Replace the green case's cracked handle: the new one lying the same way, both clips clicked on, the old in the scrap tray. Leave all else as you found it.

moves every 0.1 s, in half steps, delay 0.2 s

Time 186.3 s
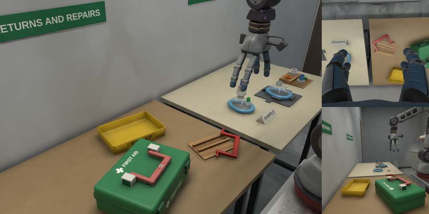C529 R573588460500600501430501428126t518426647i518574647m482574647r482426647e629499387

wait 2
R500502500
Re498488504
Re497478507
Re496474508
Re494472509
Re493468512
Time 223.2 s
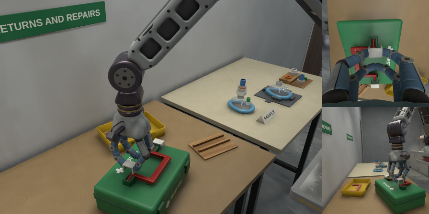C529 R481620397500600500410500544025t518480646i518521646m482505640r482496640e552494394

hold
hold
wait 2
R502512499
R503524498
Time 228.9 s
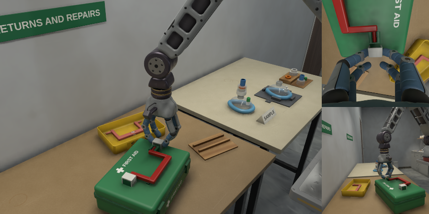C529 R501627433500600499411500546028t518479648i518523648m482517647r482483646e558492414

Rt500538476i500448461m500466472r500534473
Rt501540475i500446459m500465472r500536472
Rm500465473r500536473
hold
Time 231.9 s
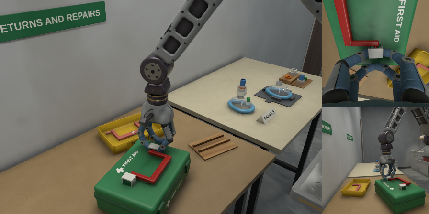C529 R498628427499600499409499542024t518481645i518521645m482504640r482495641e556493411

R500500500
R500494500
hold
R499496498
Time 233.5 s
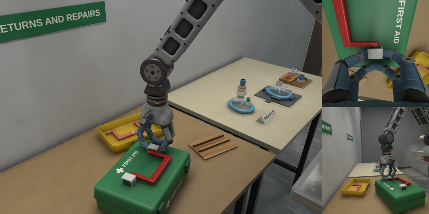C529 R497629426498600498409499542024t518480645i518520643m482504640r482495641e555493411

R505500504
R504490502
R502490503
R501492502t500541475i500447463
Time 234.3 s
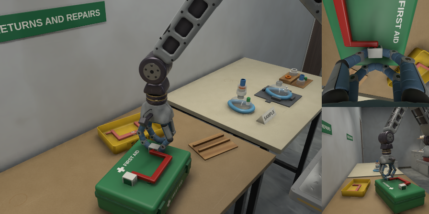C529 R498628427500600500409500542025t518480646i518520645m482504640r482495641e556493410

Rt500499500i500500501m500500501r500500501
R500498500i500501500m500500499r500500499
Rt500501499m500500499r500500499
Rt500501499i500500499m500500499r500500499
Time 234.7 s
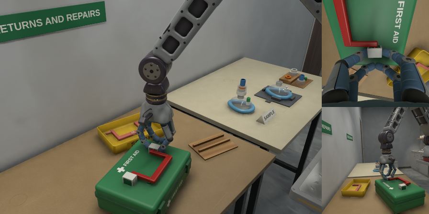C529 R497627427500600500409500542030t518477647i518522646m482506642r482493642e556493410

Rt500497499i500504499m500504500r500496500
R500496500t500491499i500510500m500516503r500484503
R500476500t500487500i500514501m500522504r500478504
R503454498t500488500i500514501m500524504r500477504
R522428493t500489501i500512501m500520503r500481503
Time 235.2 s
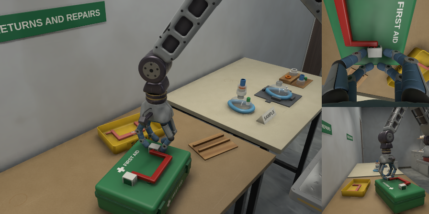C529 R497627427501600500409500542041t518471646i518528645m482515643r482484643e556492410

R543412488t500490500i500511500m500517501r500484501
R553406486t500489500i500512500m500515500r500486500
R553414486t500489500i500512500m500513500r500486500
R543432488t500490500i500511500m500512500r500488500
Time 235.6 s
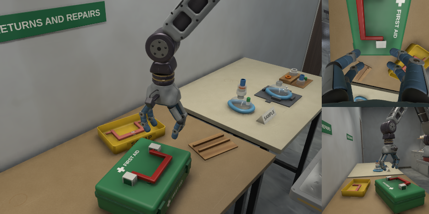C529 R504610425500600500409500542071t518457646i518543646m482539647r482461647e566483407

R528456491t500495500i500506500
R514480496t500499500i500502500m500504500
Ri500499500
hold
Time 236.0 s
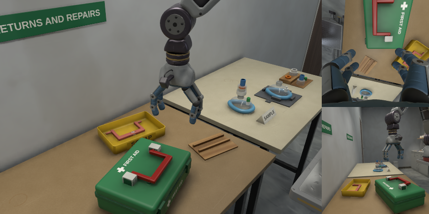C529 R512597423500600500409500542092t518446646i518554647m482552647r482448647e580473403

hold
hold
hold
hold
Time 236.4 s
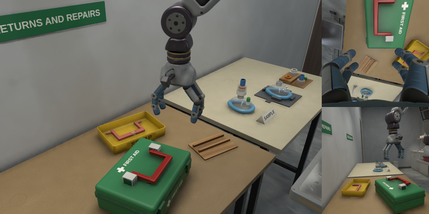C529 R512597423500600500409500542091t518447646i518554647m482553647r482447647e581473403

hold
hold
hold
hold
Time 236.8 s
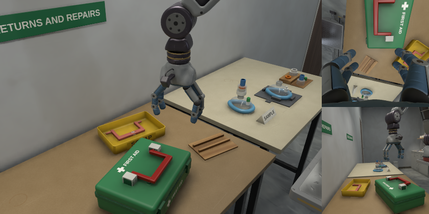C529 R512597423500600500409500542091t518447646i518554647m482553647r482447647e581473403

hold
hold
hold
hold
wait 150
done
